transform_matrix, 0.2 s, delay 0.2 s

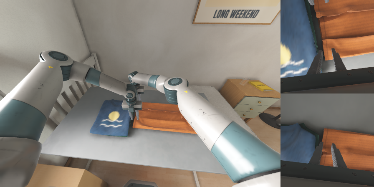R 720 86 58, -1 -9 -100, -1 -100 9, 30. L 557 89 57, 0 -9 -100, -2 -100 9, 32. Base. Camera 141 10 662, 76 7 -65, 9 -100 0
right matrix: 1.000 -0.013 -0.008 0.720 -0.014 -0.996 -0.087 0.086 -0.007 0.087 -0.996 0.058; gripper: 0.030
left matrix: 1.000 -0.017 -0.004 0.557 -0.017 -0.996 -0.090 0.089 -0.003 0.090 -0.996 0.057; gripper: 0.032
base: 0.000 0.000 0.000

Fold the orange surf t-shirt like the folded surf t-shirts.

right matrix: 1.000 -0.006 -0.001 0.720 -0.006 -0.996 -0.084 0.089 -0.001 0.084 -0.996 0.057
left matrix: 1.000 -0.006 -0.002 0.557 -0.006 -0.996 -0.092 0.089 -0.002 0.092 -0.996 0.057
